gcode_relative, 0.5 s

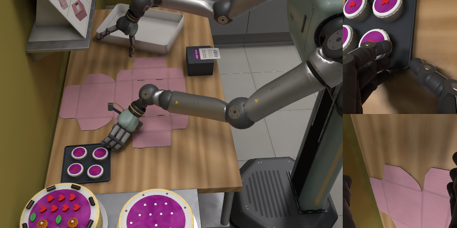R 764 -355 938, 52 1 -85, -85 1 -52, 126, tips 0 -76 145, 23 74 147, 0 74 146, -23 74 147. L 778 112 846, 67 35 -65, 10 -92 -38, 24, tips 0 22 145, 23 -20 146, 0 -20 146, -23 -20 146. Base. Camera 578 1071 1992, -2 -69 -73, -100 5 -2

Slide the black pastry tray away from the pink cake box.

T2 G91 G1 X34.3 Y24.5 Z-0.5 A0.0 B0.0 C0.0 S24.0
